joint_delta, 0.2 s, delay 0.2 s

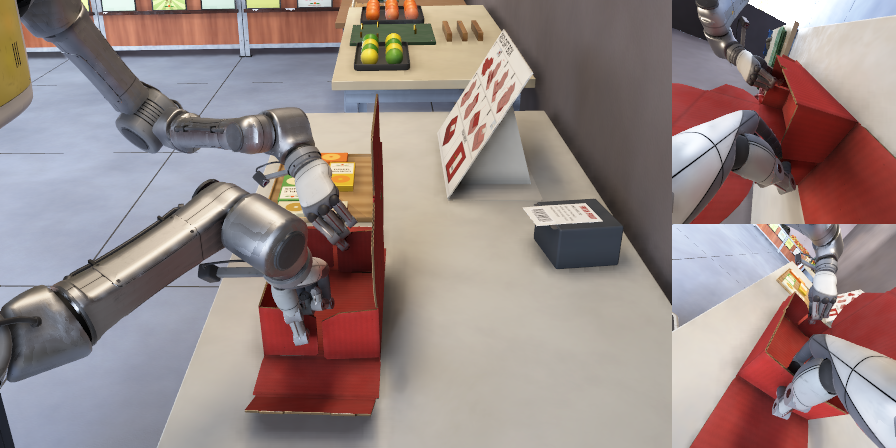R joints 24 37 -39 110 58 -65 -36, 554 -129 41, 15 -1 -99, 12 99 0, 0, tips 18 43 122, 20 56 123, 7 49 67, -11 47 60. L joints 15 31 -35 111 42 -47 -53, 602 119 53, 58 -6 -82, -7 99 -13, 0, tips 19 -44 122, 19 -57 123, 7 -48 68, -11 -47 60. Torso joints 810. Base. Camera 653 -1010 627, -6 90 -43, 100 5 -3

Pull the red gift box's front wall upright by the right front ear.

R496497492484499510482501t503527486i506476482m500499500r500500500 L501500499493503500499501t503473485i506525482m500500500r500500500 B500500500
